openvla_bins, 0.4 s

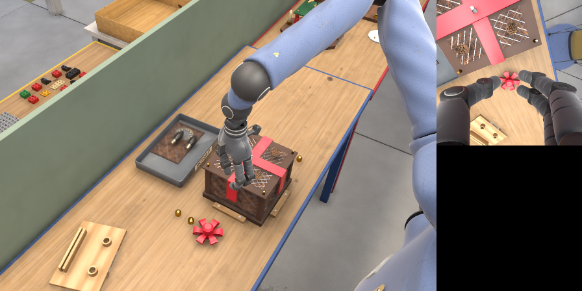R 42 86 1215, -1 70 71, 54 61 -59, 30, tips 0 -27 176, 15 26 178, -15 25 178. Base. Camera 1161, 2 -70 -72

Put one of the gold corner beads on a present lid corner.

79 128 139 127 168 169 50 128 128 128 128 128 128 128 128 128 128 128 128
